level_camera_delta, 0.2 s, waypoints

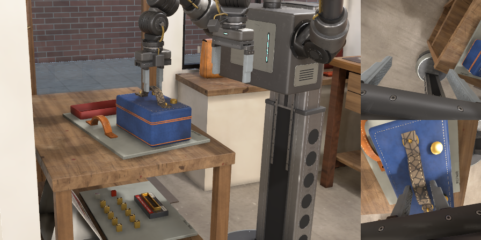R -80 414 1667, 0 100 0, 84 0 54, 36. L 140 295 1354, 0 100 0, -59 0 81, 110. Base. Camera 586, 1 30 95, 100 -2 0

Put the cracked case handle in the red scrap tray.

R500500500500500500478 L500500500 B500500500
